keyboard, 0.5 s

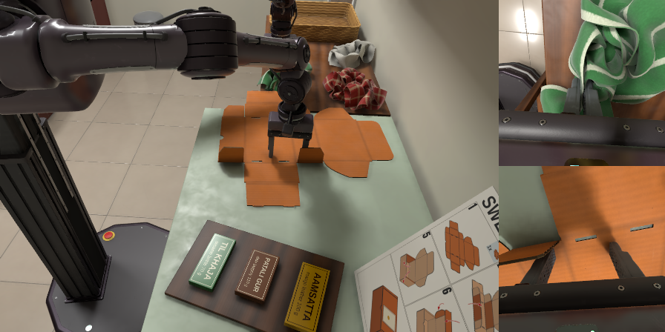R 111 626 729, 0 100 0, -99 0 11, 75. L 111 604 1171, 0 100 0, 100 0 -7, 4. Base. Camera 641, 1 68 74, 100 -1 0

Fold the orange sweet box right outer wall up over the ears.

R> a2 s16 L> x4
